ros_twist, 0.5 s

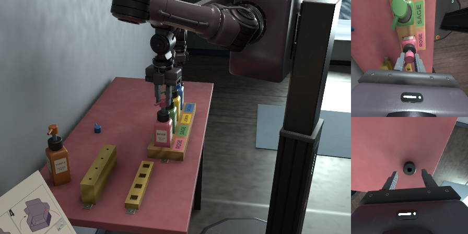R 563 -373 70, 0 0 -100, 58 -82 0, 66. L 324 183 199, 0 0 -100, -99 -11 0, 25. Base. Camera -301 1251 762, 43 -79 -45, -88 -48 1

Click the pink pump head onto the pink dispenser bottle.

right_twist: {linear: {x: -0.007, y: -0.005, z: -0.089}, angular: {x: 0.00, y: 0.00, z: 0.00}}
right_gripper: {position: 0.066}
left_twist: {linear: {x: 0.000, y: 0.001, z: 0.024}, angular: {x: 0.01, y: 0.00, z: 0.00}}
left_gripper: {position: 0.044}
cmd_vel: {linear: {x: 0.000, y: 0.000}, angular: {z: 0.000}}
